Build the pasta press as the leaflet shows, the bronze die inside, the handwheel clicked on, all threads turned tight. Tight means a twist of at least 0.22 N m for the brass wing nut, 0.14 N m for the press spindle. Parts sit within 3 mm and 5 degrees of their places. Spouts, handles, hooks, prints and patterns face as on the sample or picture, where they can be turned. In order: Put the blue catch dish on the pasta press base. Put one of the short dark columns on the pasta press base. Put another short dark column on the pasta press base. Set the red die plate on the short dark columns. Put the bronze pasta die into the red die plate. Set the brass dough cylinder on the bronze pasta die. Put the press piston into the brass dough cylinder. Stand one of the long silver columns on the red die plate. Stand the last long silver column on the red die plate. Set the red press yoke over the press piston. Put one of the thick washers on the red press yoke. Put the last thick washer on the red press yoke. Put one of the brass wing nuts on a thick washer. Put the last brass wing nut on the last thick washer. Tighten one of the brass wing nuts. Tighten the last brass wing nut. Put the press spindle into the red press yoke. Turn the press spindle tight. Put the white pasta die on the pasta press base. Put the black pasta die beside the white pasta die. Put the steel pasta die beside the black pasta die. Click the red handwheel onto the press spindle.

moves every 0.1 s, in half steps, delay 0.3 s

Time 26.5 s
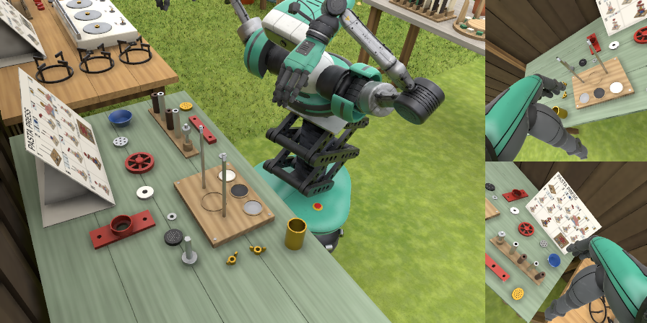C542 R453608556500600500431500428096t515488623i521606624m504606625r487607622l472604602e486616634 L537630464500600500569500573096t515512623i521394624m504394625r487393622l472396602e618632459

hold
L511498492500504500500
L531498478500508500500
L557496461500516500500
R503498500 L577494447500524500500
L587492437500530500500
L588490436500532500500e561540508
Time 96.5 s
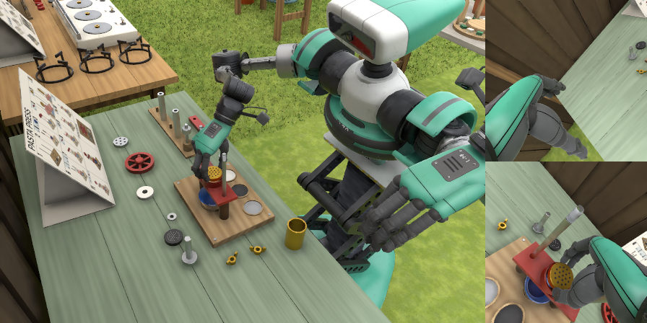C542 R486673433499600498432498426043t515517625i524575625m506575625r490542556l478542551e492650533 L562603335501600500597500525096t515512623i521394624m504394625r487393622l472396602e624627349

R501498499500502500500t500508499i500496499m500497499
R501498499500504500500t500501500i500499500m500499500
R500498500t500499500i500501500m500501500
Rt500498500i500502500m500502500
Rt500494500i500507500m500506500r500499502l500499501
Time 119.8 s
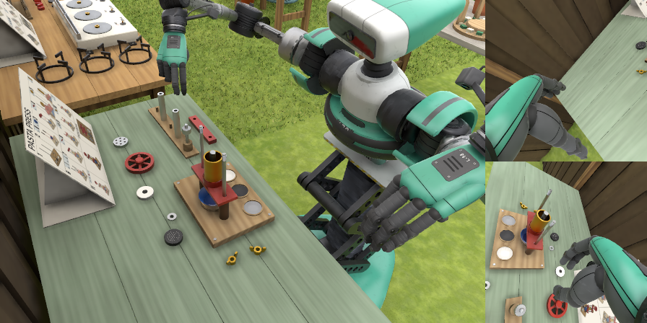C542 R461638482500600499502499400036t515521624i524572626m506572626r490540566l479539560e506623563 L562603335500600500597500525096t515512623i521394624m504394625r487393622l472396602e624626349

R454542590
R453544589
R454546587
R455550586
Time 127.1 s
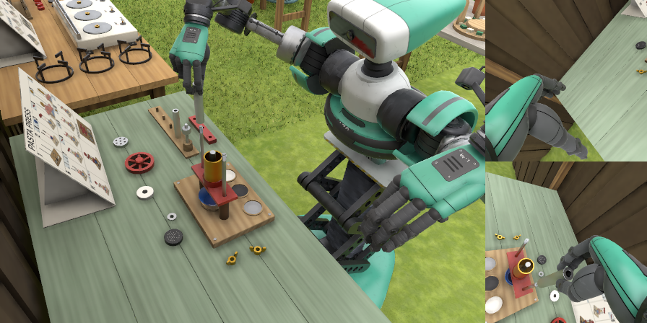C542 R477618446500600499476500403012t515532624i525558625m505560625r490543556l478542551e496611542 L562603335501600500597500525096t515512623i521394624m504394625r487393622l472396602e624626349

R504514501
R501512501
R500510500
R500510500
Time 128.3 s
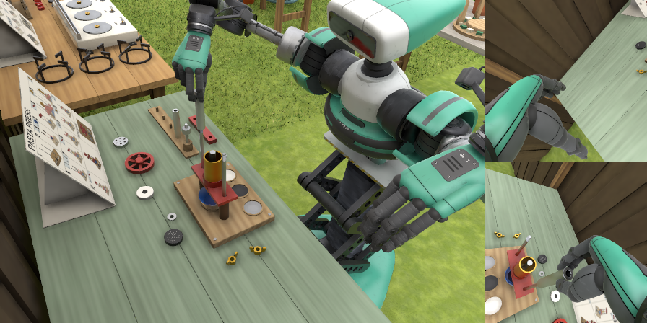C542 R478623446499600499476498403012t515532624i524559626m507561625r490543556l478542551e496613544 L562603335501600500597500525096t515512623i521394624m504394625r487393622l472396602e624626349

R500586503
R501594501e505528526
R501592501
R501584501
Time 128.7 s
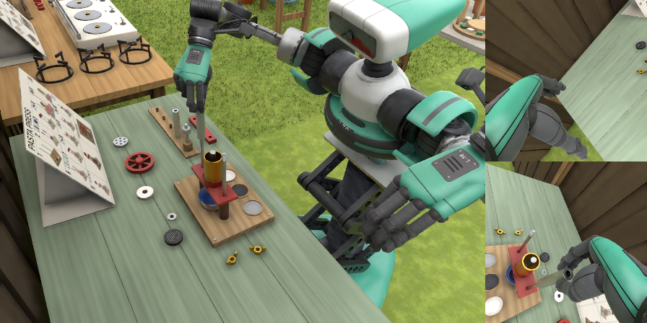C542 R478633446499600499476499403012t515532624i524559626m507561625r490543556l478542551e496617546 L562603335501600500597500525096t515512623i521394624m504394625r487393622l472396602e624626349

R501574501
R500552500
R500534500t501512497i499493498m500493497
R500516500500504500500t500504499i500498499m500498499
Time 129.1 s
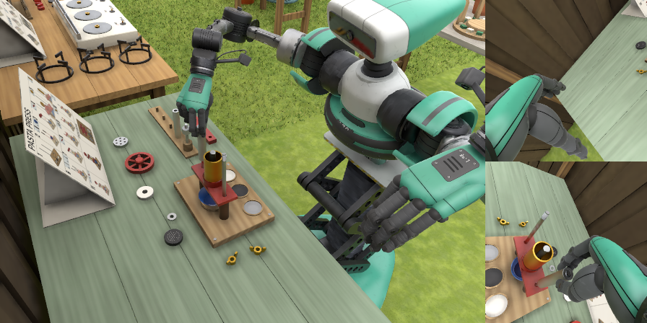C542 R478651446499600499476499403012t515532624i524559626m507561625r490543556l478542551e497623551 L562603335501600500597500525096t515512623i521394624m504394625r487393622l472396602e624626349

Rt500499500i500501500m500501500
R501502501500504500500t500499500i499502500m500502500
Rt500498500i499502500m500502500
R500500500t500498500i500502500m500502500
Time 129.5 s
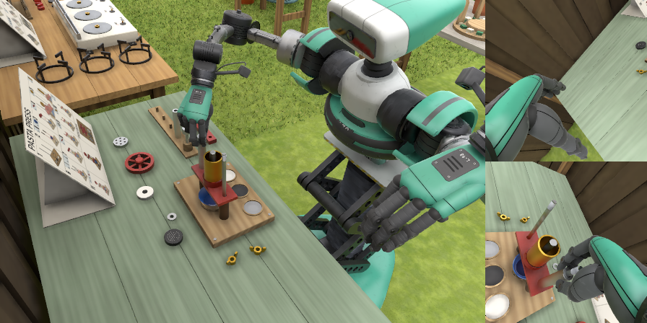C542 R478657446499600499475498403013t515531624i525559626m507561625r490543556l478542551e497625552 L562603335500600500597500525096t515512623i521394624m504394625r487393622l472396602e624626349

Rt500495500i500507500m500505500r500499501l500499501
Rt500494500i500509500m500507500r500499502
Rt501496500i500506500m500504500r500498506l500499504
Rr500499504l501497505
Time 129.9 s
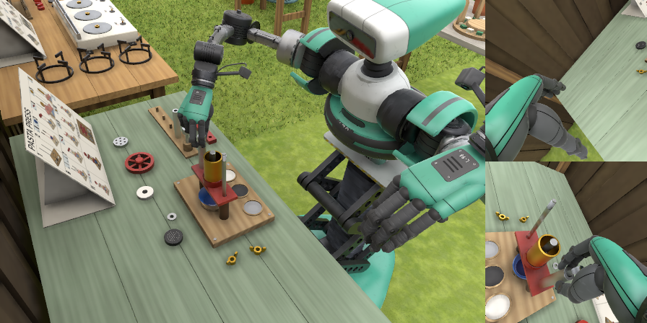C542 R478658446499600499474498404019t514529624i524562626m507564625r490543556l478542551e497626552 L562603335501600500597500525096t515512623i521394624m504394625r487393622l472396602e624627349

R500486500r500499503l501498506
R500466500r500498503
R500442500t500497500i500503500m500504500r500498503l500501503
R501422501r500499503l500500502e497468486
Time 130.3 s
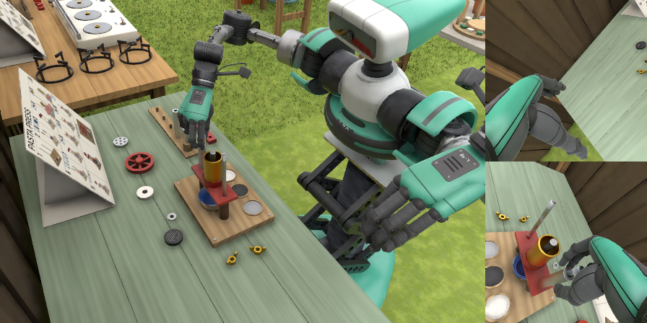C542 R478658446499600499474498404030t515524624i524569626m507569625r490541561l478539555e497626552 L562603335501600500597500525096t515512623i521394624m504394625r487393622l472396602e624626349

R494414517
R480424545r500501501
R467448575r500501501
R458474594501498499500r500501501
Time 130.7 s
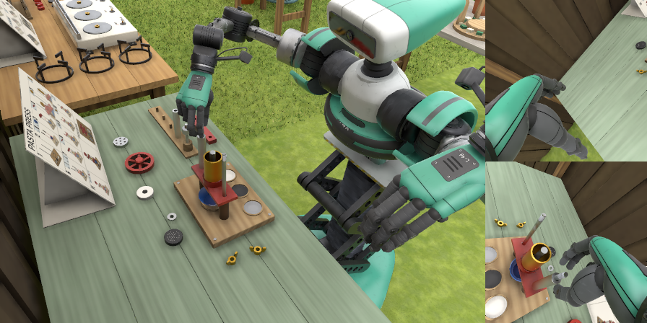C542 R478645446499600499474498404035t515522624i524572626m507572625r490539564l478539559e497622550 L562603335501600500597500525096t515512623i521394624m504394625r487393622l472396602e624626349

R454498601
R455516600r500500501
R455528597
R457538596
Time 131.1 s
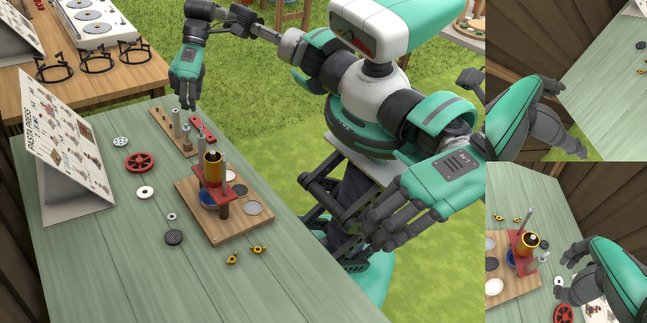C542 R471636462499600499474499403036t515521624i524572626m507573625r490540565l478539559e501622557 L562603335501600500597500525096t515512623i521394624m504394625r487393622l472396602e624626349

R458546594503498500500
R460554590
R461560586
R463568582
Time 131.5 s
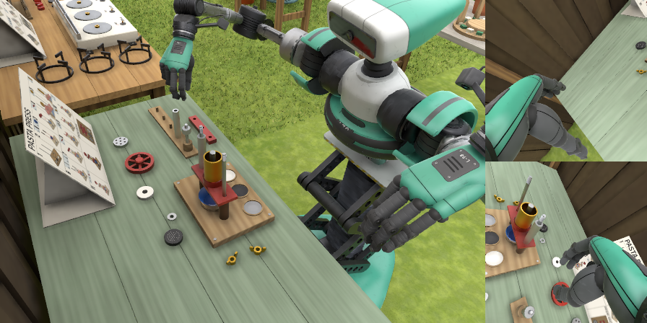C542 R462642481499600499474499403036t515521624i524572626m507573625r490540566l478539559e509627568 L562603335500600500597500525096t515512623i521394624m504394625r487393622l472396602e624626349

R465572576
R468576570501498499500
R473572558
R483562539
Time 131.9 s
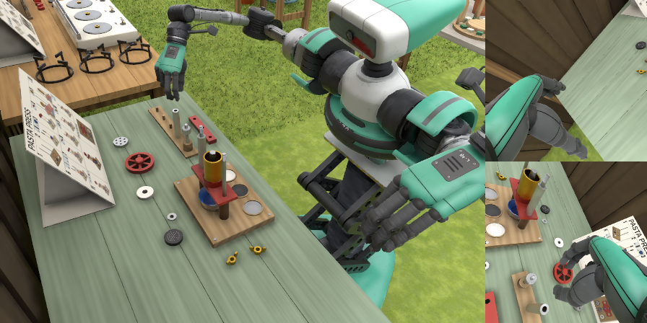C542 R455655499499600500475500403036t515521624i524572626m507573625r490540566l478539559e517631575 L562603335500600500597500525096t515512623i521394624m504394625r487393622l472396602e624626349

R490542521
R497520508
hold
hold
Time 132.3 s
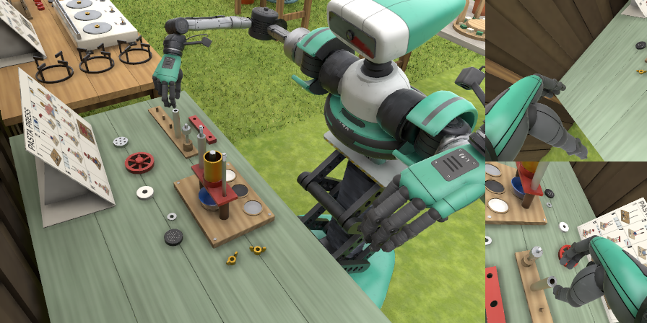C542 R450669509500600500476500403036t515521624i524572626m507573625r490540566l478539559e521632578 L562603335501600500597500525096t515512623i521394624m504394625r487393622l472396602e624626349

hold
R501514499499500499500t500502500i500498500m500499500
R501530499t500507499i499495499m500496499r500500499l501501499
R501542499t500502500i500498500m500499500r499500500l501500500
R500542500t500506499i500496499m500497499r500500499l500500499
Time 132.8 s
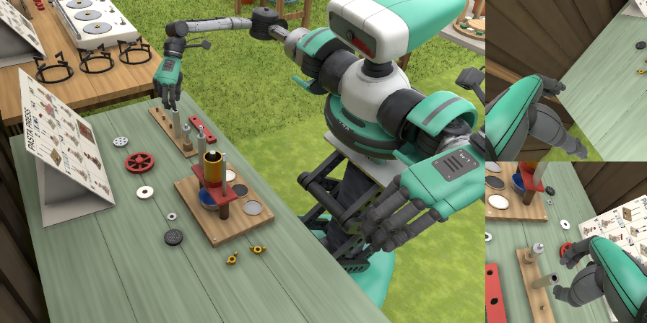C542 R450670510499600500476500403036t515521624i524572626m507573625r490540566l478539559e522632579 L562603335501600500597500525096t515512623i521394624m504394625r487393622l472396602e624626349

R500536500t500500501i500498500m500499500r500500501l500500501
R500528500t500503500i500495500m500496500
Rt500503500m500496500
R501506501t500505500i500495500m500496500
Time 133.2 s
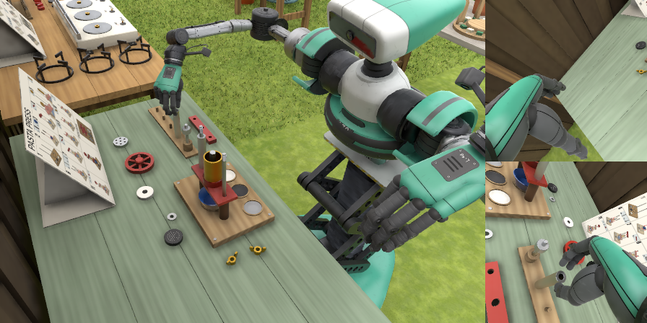C542 R450678509500600500476500403029t515526624i524569625m507570625r490540566l479539559e522632579 L562603335501600500597500525096t515512623i521394624m504394625r487393622l472396602e624626349

Ri500495500m500496500
Rt500504500i500495500m500496500
Rt500504500i500495500m500496500
Rt500499500i500500499m500496501
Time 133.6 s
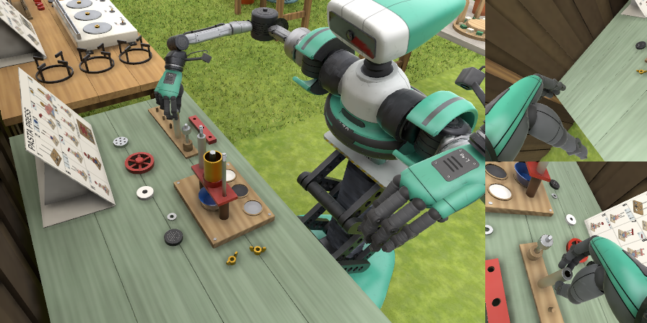C542 R450681510500600500476500403020t515529624i524564625m507566625r490540566l479539560e522633579 L562603335501600500597500525096t515512623i521394624m504394625r487393622l472396602e624626349

Rt500504499i499498499m500499500
Rt501510497i499495498m499497498r500500498l500500498
Rt501516495i499493498m499496497r500500497
Rt501512497i499494499l501500497
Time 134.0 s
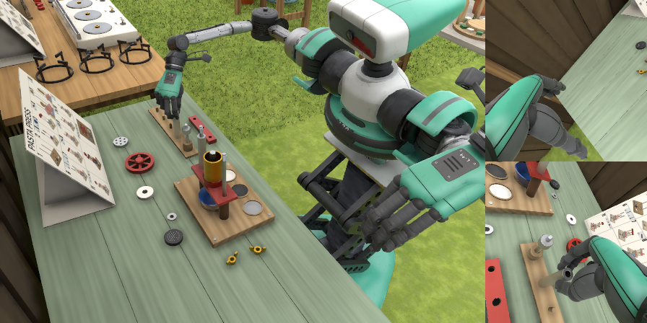C542 R450681510500600500476500403016t515530625i524560626m507562626r490540566l479539560e522633579 L562603335501600500597500525096t515512623i521394624m504394625r487393622l472396602e624626349

Rt501511497r500500497
Ri499494498r500500497l501501497
Rt501511497m500495498r500500497
Rr500500497l500500498
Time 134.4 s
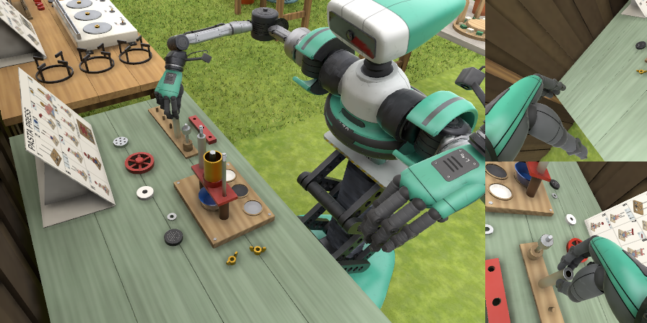C542 R450681510500600500476500403013t515532624i524559625m506562625r490540564l479539558e522633579 L562603335501600500597500525096t515512623i521394624m504394625r487393622l472396602e624626349

Rt501512496r500500497l500500498
R500488500l500500498
R500466500t502513496i499494498m500494498r500501498l500501498
R500440494i498493498r500501498l500501498
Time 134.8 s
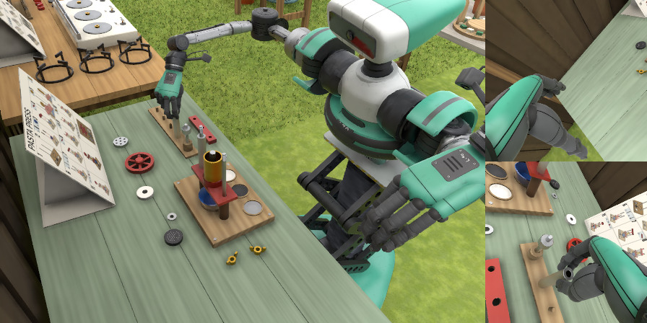C542 R450681510500600500476500403013t515532624i524559625m506562625r490540560l479540554e522633579 L562603335501600500597500525096t515512623i521394624m504394625r487393622l472396602e624626349

R499418487
R496412467t502515496i498492498m500493497r499501499l500501499
R491414442t502515495i499492497
R489420421r499501499
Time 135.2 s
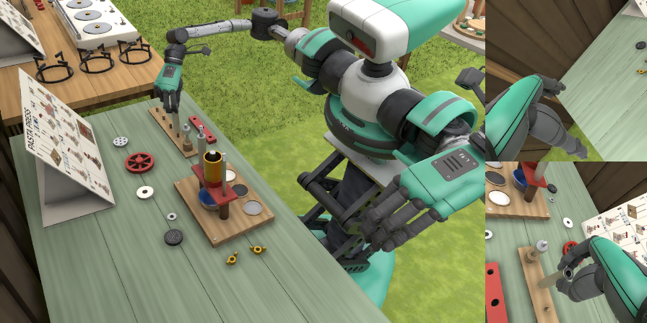C542 R450674509500600500476500403013t515533624i524559625m506562625r491541557l479541552e522632579 L562603335501600500597500525096t515512623i521394624m504394625r487393622l472396602e624626349

R492424412r500502499
R498426409
R502428408e448476444
R506430407
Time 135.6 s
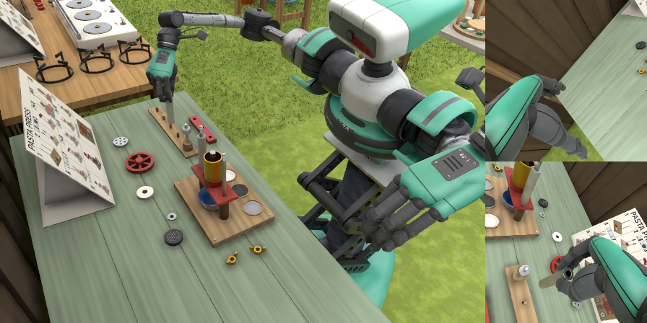C542 R448657497500600500476500403013t515533624i524559625m506562625r490541556l478542551e514631573 L562603335501600500597500525096t515512623i521394624m504394625r487393622l472396602e624626349

R512432407
R519438405
R525438405
R532440407
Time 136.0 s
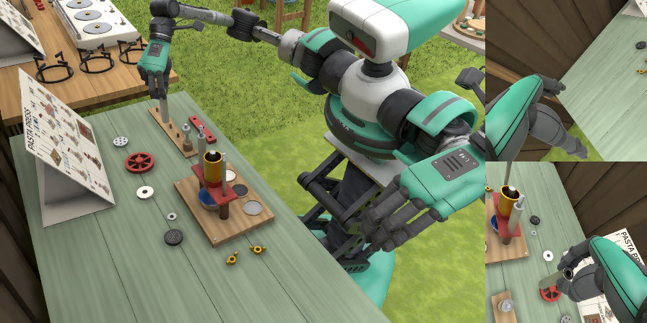C542 R448642478500600500476500403013t515533624i524559625m506562625r490543556l478542551e503627561 L562603335501600500597500525096t515512623i521394624m504394625r487393622l472396602e624626349

R539442408
R549448410e482464442
R556452411e489462443
R563456416e492464443
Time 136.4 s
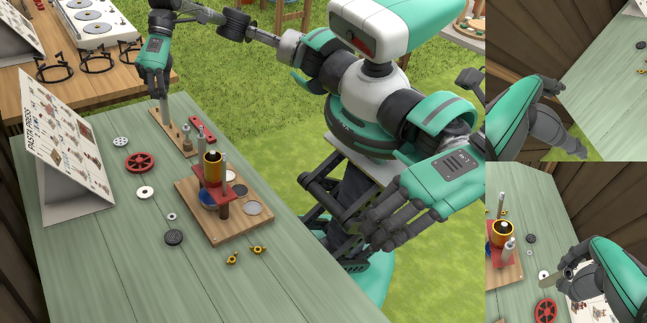C542 R454630459500600500476500403013t515533624i524559625m506562625r490543556l478542551e496621548 L562603335501600500597500525096t515512623i521394624m504394625r487393622l472396602e624626349

R570460417e495466443
R577468421
R584472426
R590480434
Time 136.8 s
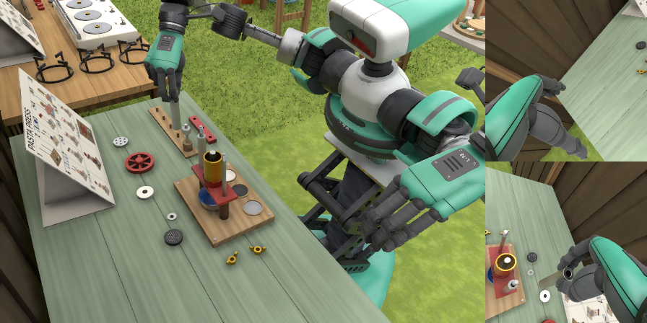C542 R465621441500600500476500403013t515533624i524559625m506562625r490543556l478542551e493614535 L562603335501600500597500525096t515512623i521394624m504394625r487393622l472396602e625626349

R594488439
R584500448e505480465
R564512462e504486482
R538514479e501496493
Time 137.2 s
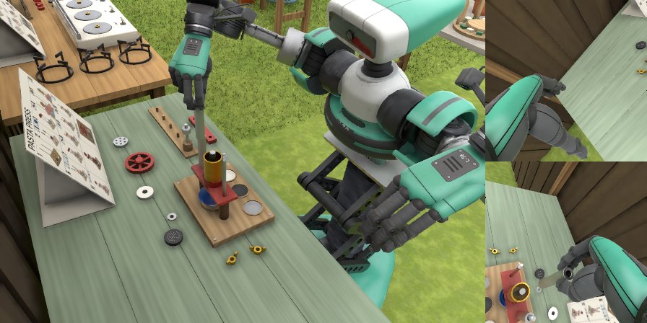C542 R482616427500600500476500403013t515533624i524559625m506562625r490543556l478542551e493608525 L562603335501600500597500525096t515512623i521394624m504394625r487393622l472396602e624626349

R517510494
R503502500499502499500
hold
hold
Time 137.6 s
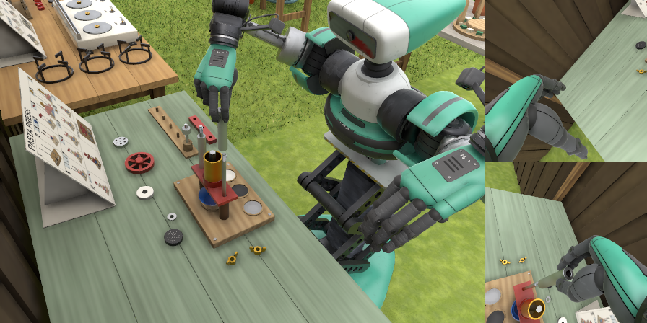C542 R494618420500600500476500403013t515533624i524559625m506562625r490543556l478542551e493606520 L562603335501600500597500525096t515512623i521394624m504394625r487393622l472396602e624626349

R501504501497500500500
R504508501494500500500
R503512503
R501510501m499492497
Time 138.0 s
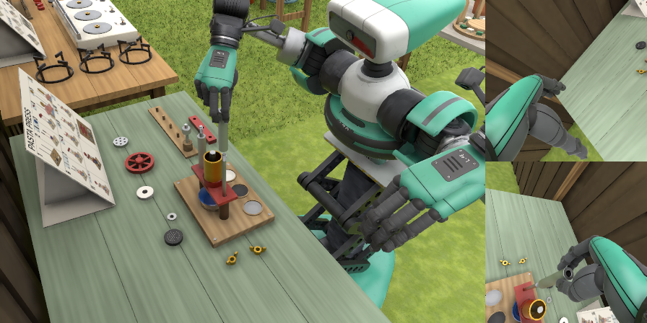C542 R494618420501600499475499403013t515533624i524559625m506562625r490543556l478542551e493606520 L562603335501600500597500525096t515512623i521394624m504394625r487393622l472396602e624626349

R500510500
R500508500
R501508501
R501508501
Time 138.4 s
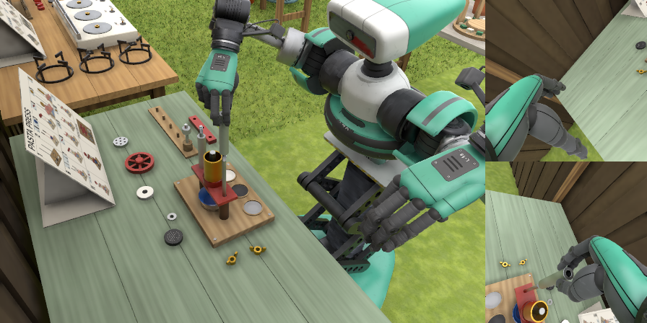C542 R494621420501600497475497403013t515533624i524559625m506562625r490543556l478542551e493608522 L562603335501600500597500525096t515512623i521394624m504394625r487393622l472396602e624626349

hold
hold
hold
R500520500
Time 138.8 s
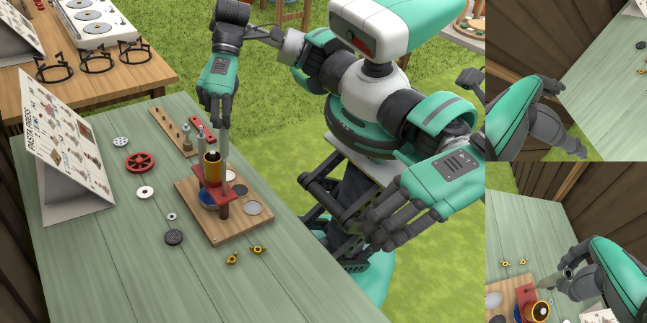C542 R494623420501600497475497403013t515533624i524559625m506562625r490543556l478542551e492608522 L562603335501600500597500525096t515512623i521394624m504394625r487393622l472396602e624626349

R500546500
R499572501
R499586501e493532521
R500594500e494532523
R501592501
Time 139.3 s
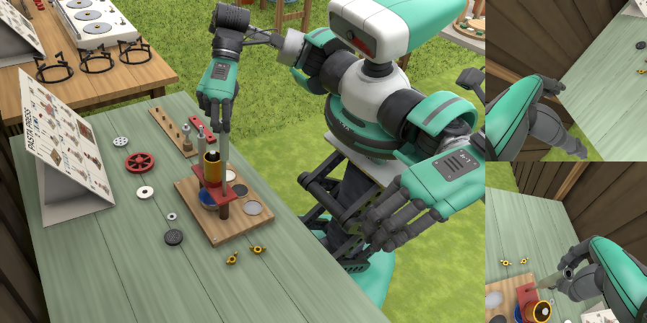C542 R494627420501600497475497403013t515533624i524559625m506562625r490543556l478542551e492610523 L562603335500600500597500525096t515512623i521394624m504394625r487393622l472396602e624626349

R501584501
R501576501
R500556500
R500534500t502511497i498494498m500494497
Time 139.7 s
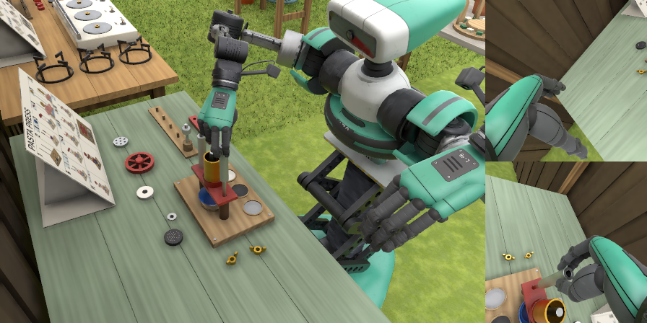C542 R494645420501600497475497403013t515533624i524559625m506562625r490543556l478542551e490617527 L562603335500600500597500525096t515512623i521394624m504394625r487393622l472396602e625626349

R500514500499502501500t501504499i499498499m500498499
R500504500499504501500t500499500i500501500m500501500
Rt500499500i501501500m500502500
Rt500498500i500502500m500502500
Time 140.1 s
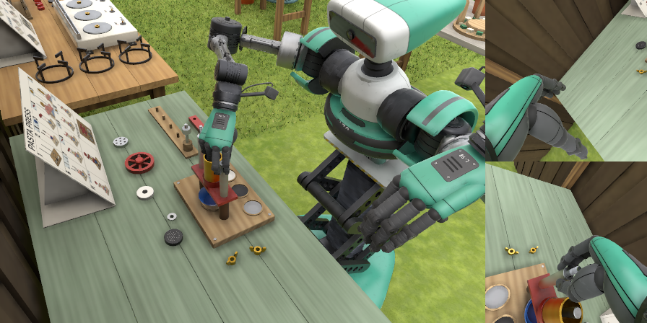C542 R494657420501600497475497403013t515533624i524559625m506562625r490543556l478542551e490622528 L562603335501600500597500525096t515512623i521394624m504394625r487393622l472396602e625626349

Rt500498500i500503500m500502500
Rt500494500i500507500m500505500r500499501l500499501
Ri500507500r500499502l500500503
Rr500498506l500499503
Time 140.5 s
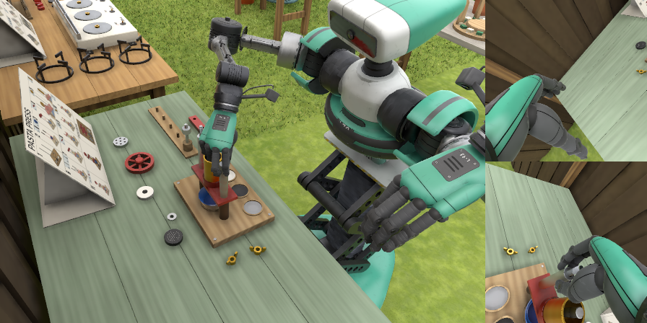C542 R494658420500600496474497404017t515530624i524561625m506564625r490543556l478542551e490623528 L562603335501600500597500525096t515512623i521394624m504394625r487393622l472396602e625626349

Rr500499504l501497504
R501486501r500497504l501498505
R501466501r500498503l500500503
R500438500t500495500i500506500m501506500r500499503l500501503e504468490
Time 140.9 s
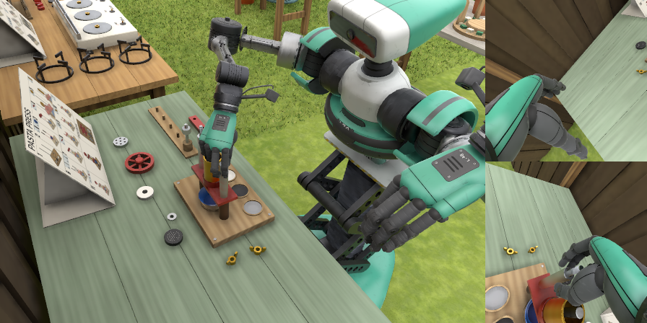C542 R494658420500600496474497404028t515525624i524568625m506568625r490541559l478541553e490623528 L562603335501600500597500525096t515512623i521394624m504394625r487393622l472396602e625626349

R501416499t500493500i500508500m501508500l500500502
R497408517
R488416551t500496500r500501501
R478436586r500501501
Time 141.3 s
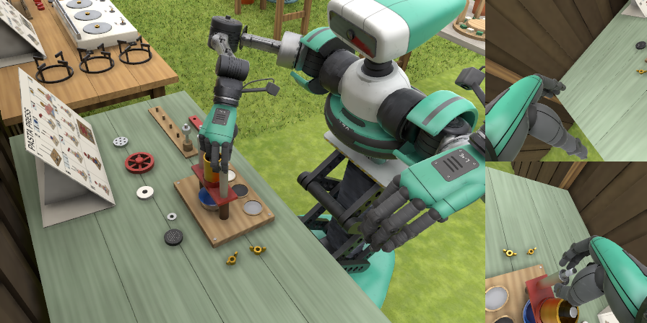C542 R494652420500600496474497404031t515524624i524570625m506570625r490539564l478540558e490620528 L562603335501600500597500525096t515512623i521394624m504394625r487393622l472396602e625626349

R475456606r500501501
R472476611e529512589
R474492613503500500500r500500501e535518595
R474506613e542524594
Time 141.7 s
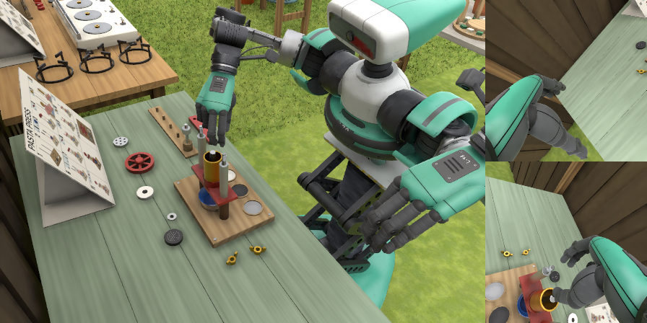C542 R492635428500600496474496404044t515518624i524576625m507577625r490540565l478539559e492616534 L562603335501600500597500525096t515512623i521394624m504394625r487393622l472396602e624627349

R474520613
R472532611501502499500
R474542607501504499500
R475550603501512499500
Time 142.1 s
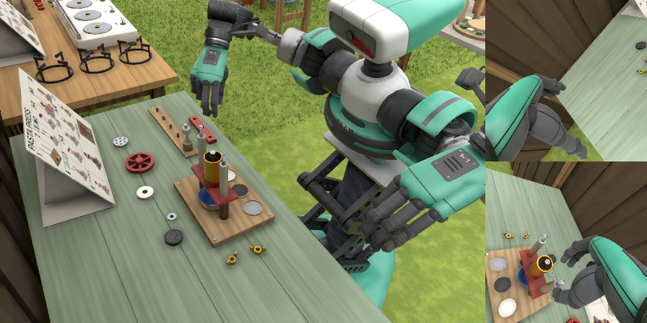C542 R487633451499600496474496404044t515517624i524576625m507577625r490540566l478539559e499620553 L562603335500600500597500525096t515512623i521394624m504394625r487393622l472396602e624626349

R477556599503520500500
R478562595503526500500
R479568590503530500500
R479574588503534500500
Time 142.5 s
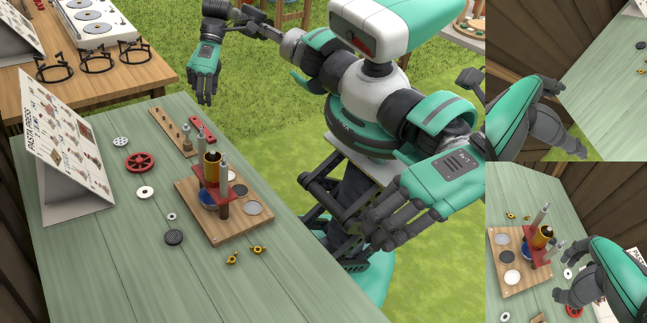C542 R481641473500600497470497405044t515517624i524576625m507577625r490540566l478539559e512627570 L562603335501600500597500525096t515512623i521394624m504394625r487393622l472396602e624626349

R479578585503536500500e583524542
R481582580501536499500
R482584576501536499500
R482590573503536500500
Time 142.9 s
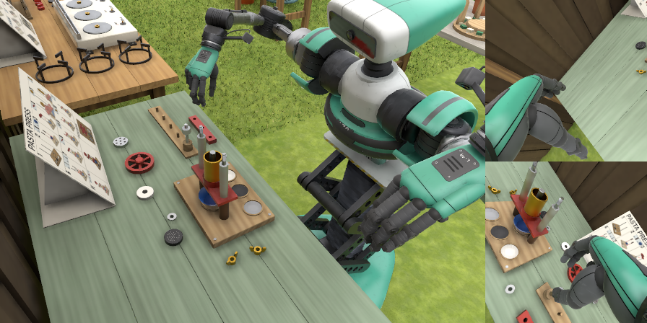C542 R477654491499600498451498413044t515517624i524576625m507577625r490540566l478539559e529632583 L562603335501600500597500525096t515512623i521394624m504394625r487393622l472396602e624626349

R482590571503534500500
R484592566503532500500
R484592564503530500500e541500507
R487584552501524501500
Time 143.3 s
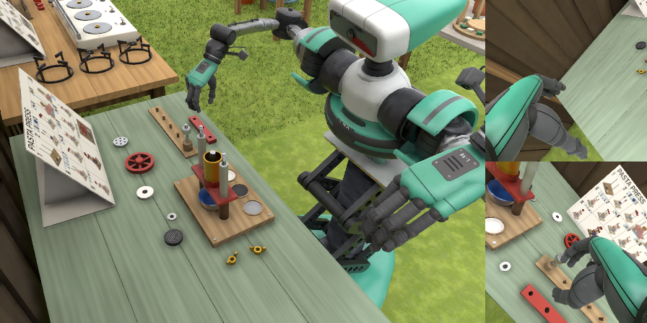C542 R473672507500600499431499428044t515517624i524576625m507577625r490540566l478539559e545635588 L562603335501600500597500525096t515512623i521394624m504394625r487393622l472396602e625626349

R491570537500518500500
R497544520500510500500
R500520508
R500504503
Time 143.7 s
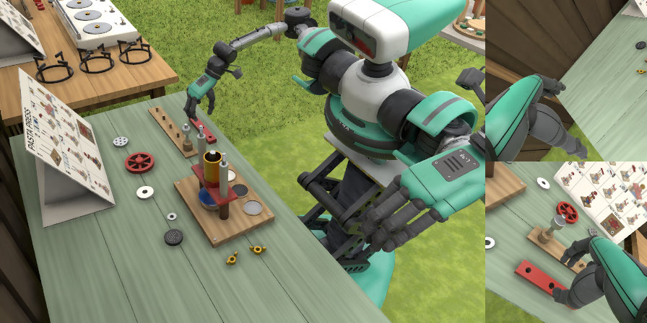C542 R470690520500600500417500444044t515517624i524576625m507577625r490540566l478539559e553635589 L562603335501600500597499525096t515512623i521394624m504394625r487393622l472396602e624627349

hold
hold
R499520499t500501500
R497538497500502500500t500506499i499497500m500498500r500500499l501500499
